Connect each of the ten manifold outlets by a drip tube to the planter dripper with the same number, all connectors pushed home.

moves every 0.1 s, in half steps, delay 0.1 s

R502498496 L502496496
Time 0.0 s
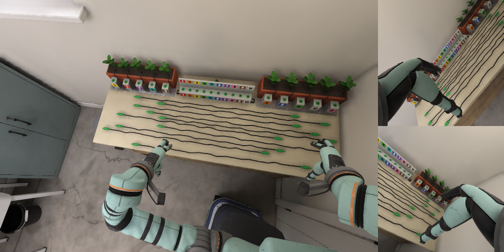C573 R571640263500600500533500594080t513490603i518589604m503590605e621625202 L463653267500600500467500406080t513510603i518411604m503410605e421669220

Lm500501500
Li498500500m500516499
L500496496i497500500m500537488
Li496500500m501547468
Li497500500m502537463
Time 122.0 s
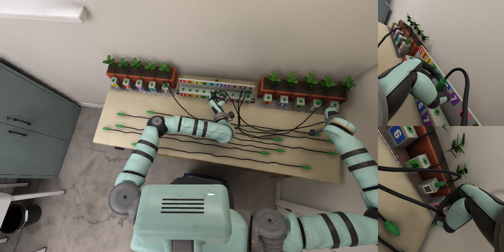C573 R630710314537593497517497598000t514534590i516541591m506538552e618655220 L513702349544514589590495456002t515472590i515451591m506462553e445684305

L444490498500486500500
R496500496 L450494499500488500500
R494504495 L464494498500492500500
R494502495 L476496500500494500500
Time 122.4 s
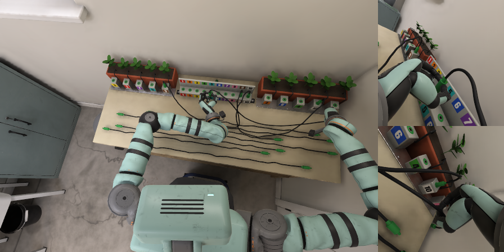C573 R629710314537593497517497598000t514534590i516541591m506538552e618655220 L503701349537514592593495463002t515472590i516451591m506462553e439678307

R496500498 Lt501491496i501509496
L494496497t501495498i501506498
R498496498
hold
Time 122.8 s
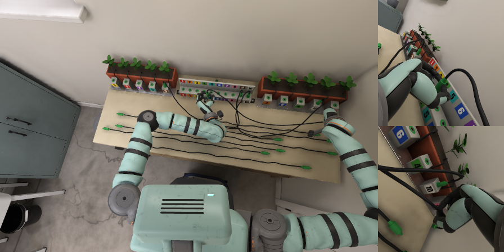C573 R629711314537593497517497598000t514534590i516541591m506538552e618655220 L501701349536514592593495465003t515472590i515451592m506462553e439677308

hold
hold
hold
hold
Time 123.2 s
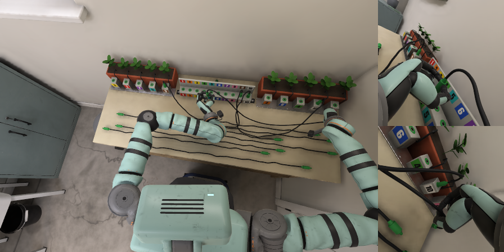C573 R629711314537593497517497598000t514534590i516541591m506538552e618655220 L501701349536514592593495465003t515473590i516451592m506462553e439677308

hold
hold
hold
hold
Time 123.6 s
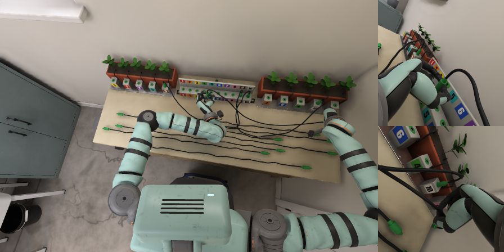C573 R629711314537593497517497598000t514534590i516541591m506538552e618655220 L501701349536514592593495465003t515473590i516451592m506462553e439677308

hold
hold
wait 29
L486496501500502500500
L476496504500506498500
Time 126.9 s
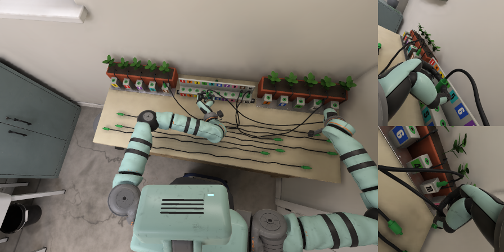C573 R629711314537593497517497598000t514534590i516541591m506538552e618655220 L500701350536514592593495464003t515473590i516451592m506462553e438678308

L465496505500510498500
L459496506502512500500
L457496508502514500500
L457496508500514500500e436514496
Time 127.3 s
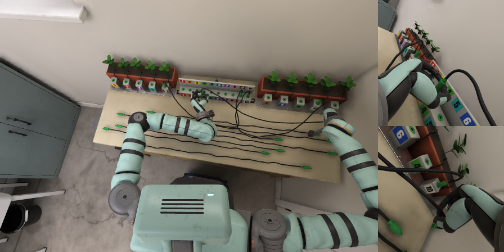C573 R629711314537593497517497598000t514534590i516541591m506538552e618655220 L493701351544513589590495456003t515473590i516451592m506462553e424682307

L459496508500512500500
L461496508500512500500
L465494507502510500500
L470496503502508498500
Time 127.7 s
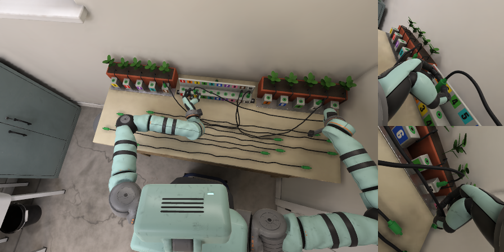C573 R629711314537593497517497598000t514534590i516541591m506538552e618655220 L485701353552513584585495448003t515473590i516451592m506462553e411683306

L482498500
hold
L498496500500500500500
hold
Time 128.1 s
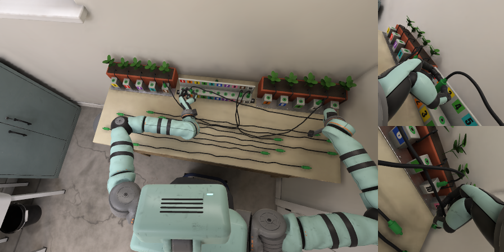C573 R629711314537593497517497598000t514534590i516541591m506538552e618655220 L483701354554513583584495446003t515473590i516451592m506462553e408684305

hold
hold
hold
Lt502494498
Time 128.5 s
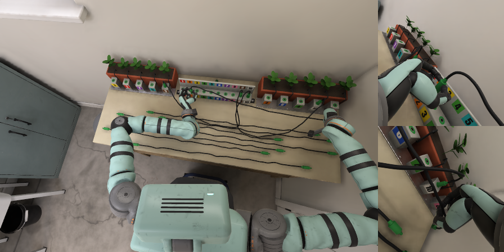C573 R629711314537593497517497598000t514534590i516541591m506538552e618655220 L483701354554513583584495446003t515473590i516451592m506462553e408684305

hold
hold
hold
hold
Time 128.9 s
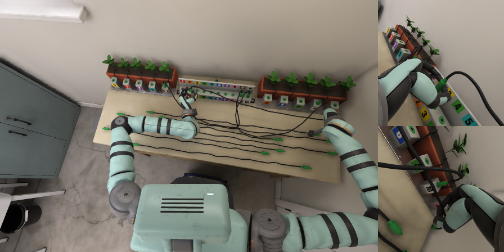C573 R629711314537593497517497598000t514534590i516541591m506538552e618655220 L483701354554513583584495446003t515473591i516451592m506462553e408684305

hold
hold
hold
hold
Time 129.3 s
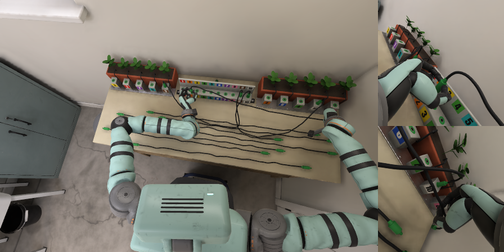C573 R629711314537593497517497598000t514534590i516541591m506538552e618655220 L483701354554513583584495446003t515473591i516451592m506462553e408684305

hold
hold
hold
R502492496 L492496495
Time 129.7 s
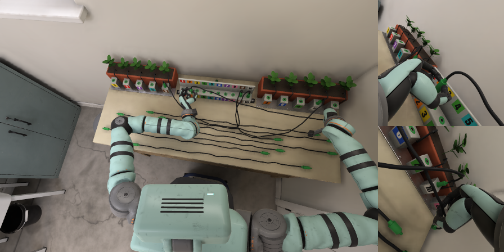C573 R629711314537593497517497598000t514534590i516541591m506538552e618655220 L483701354554513583584495446003t515473591i516451592m506462553e408684305

R508486497 L484494494
R515482495 L479490494
R517482496 L477490494
R516484498t503511494i503489491 L477490494
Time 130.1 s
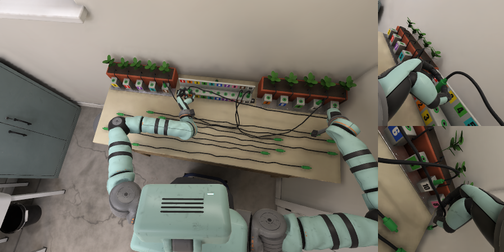C573 R632709313537593496517497598000t514534590i516540591m506538552e618654219 L480700353554513583584495446003t515473591i516452592m506462553e406683304

R514484497t503512493i503488490 L477490492
R512486497t503511494i503489491 L475490493e480486494
R508490497t502507496i502492494 L477490494
R504492496t502506497i502494495 L479490494t502492497
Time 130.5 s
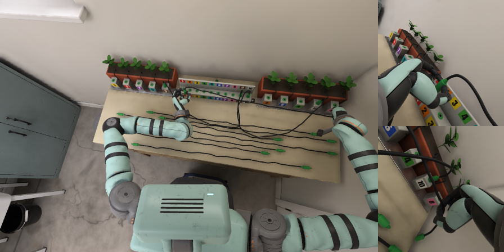C573 R635706313537593497517497598000t514534590i516540591m506538552e618653218 L474698352554513583584495446003t515473591i516452591m506462553e400680302

R502494496 L482494494t502493497
R500494498 L488494497t503491496i501506496
Lt503490495i501508495
Lt503491496i501507497
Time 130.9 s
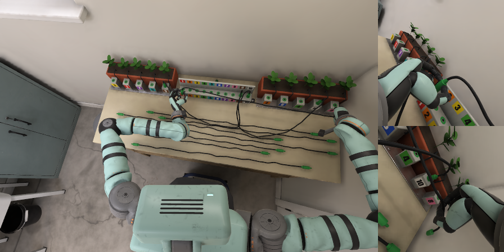C573 R636706313537593496517497598000t514534590i516541591m506538552e618653218 L472697351554513583584495446003t515473591i516452591m506462553e398680302

Lt503490495i501507496
Lt503489495i502508496
Lt503487494i502510494
Lt503486493i502511493
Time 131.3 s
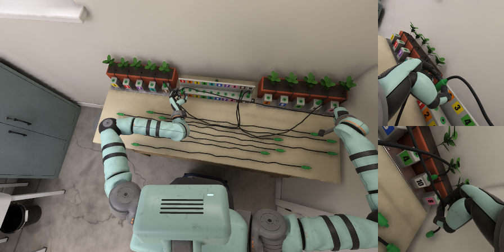C573 R636706313537593497517497598000t514534590i516541591m506538552e618653218 L472697351554513583584495446003t515472590i518452591m506462553e398680302

Li500512493
Lt503491496i498508495
Lt503492496i501507497
Lt503490495i501508496
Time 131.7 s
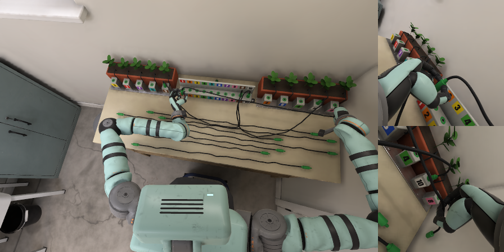C573 R636706313537593497517497598000t514534589i516541591m506538552e618653218 L472697351554513583584495446003t515472591i516452591m506462553e398680302

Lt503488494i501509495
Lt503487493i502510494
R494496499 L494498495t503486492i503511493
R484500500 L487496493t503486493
